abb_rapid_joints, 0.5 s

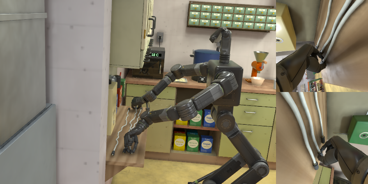R joints 75 45 -112 80 16 -65 56, 568 -423 17, 5 -74 -68, 100 7 0, 4, tips 15 33 124, 16 59 125, 6 44 71, -10 40 63, -21 39 57. L joints 65 38 -94 80 18 -83 57, 545 364 13, -13 67 -73, -98 -18 0, 4, tips 15 -33 124, 16 -60 125, 7 -44 70, -10 -40 61, -21 -39 56. Torso joints 298. Base. Camera 458 2012 794, 4 -97 -25, -100 -6 6
T_ROB_R: MoveAbsJ [75.2,44.7,-112.4,80.2,15.8,-65.0,56.5], vmax, fine, tool0;
T_ROB_R: g_MoveTo 3.7;
T_ROB_R: Set_thumb [15.4,32.5,123.8];
T_ROB_R: Set_index [16.1,58.7,124.8];
T_ROB_R: Set_middle [6.2,43.8,71.1];
T_ROB_R: Set_ring [-10.1,40.1,63.2];
T_ROB_R: Set_little [-21.0,39.1,56.5];
T_ROB_L: MoveAbsJ [65.2,38.4,-94.1,80.2,17.8,-83.2,57.4], vmax, fine, tool0;
T_ROB_L: g_MoveTo 4.1;
T_ROB_L: Set_thumb [14.7,-32.9,124.0];
T_ROB_L: Set_index [15.5,-60.2,125.2];
T_ROB_L: Set_middle [6.6,-43.9,69.9];
T_ROB_L: Set_ring [-9.5,-40.4,61.4];
T_ROB_L: Set_little [-20.5,-39.2,55.5];
Set_torso [297.9];
Set_base [0.0,0.0,0.0];

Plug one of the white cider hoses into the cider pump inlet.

T_ROB_R: MoveAbsJ [86.9,45.7,-112.8,90.6,30.3,-71.1,39.4], vmax, fine, tool0;
T_ROB_R: g_MoveTo 0.0;
T_ROB_R: Set_thumb [19.2,62.4,110.3];
T_ROB_R: Set_index [21.9,29.6,110.1];
T_ROB_R: Set_middle [6.2,44.0,66.2];
T_ROB_R: Set_ring [-10.0,41.2,58.3];
T_ROB_R: Set_little [-20.9,39.9,52.8];
T_ROB_L: MoveAbsJ [65.3,38.6,-94.1,80.4,17.8,-83.4,57.3], vmax, fine, tool0;
T_ROB_L: g_MoveTo 0.0;
T_ROB_L: Set_thumb [16.0,-47.2,119.3];
T_ROB_L: Set_index [17.6,-46.6,120.4];
T_ROB_L: Set_middle [6.6,-43.9,65.8];
T_ROB_L: Set_ring [-9.5,-41.3,56.9];
T_ROB_L: Set_little [-20.9,-40.2,52.3];
Set_torso [296.8];
